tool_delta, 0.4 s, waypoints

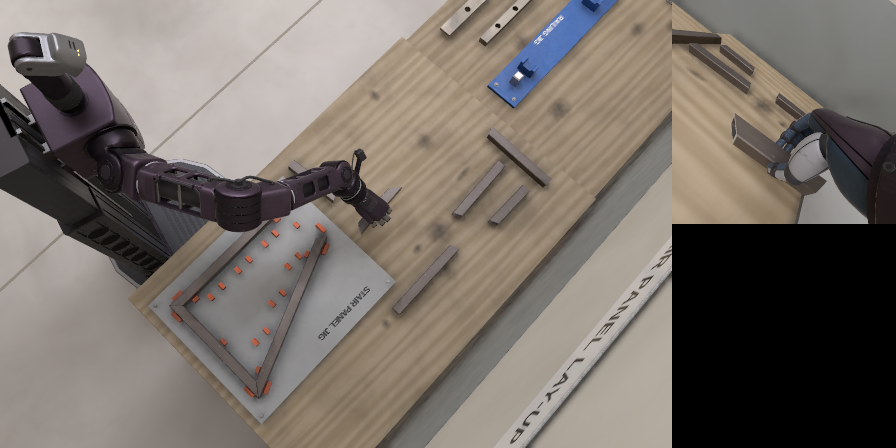R 106 1411 397, 13 98 12, 78 -3 -62, 20, tips 13 22 104, 18 54 105, 4 54 105, -10 54 102, -23 50 91. Base. Camera 2347, 0 97 25, 100 0 0

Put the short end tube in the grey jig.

R464458488509502447485t499517495i499492498m500495499r500497499l500501500 B500500500
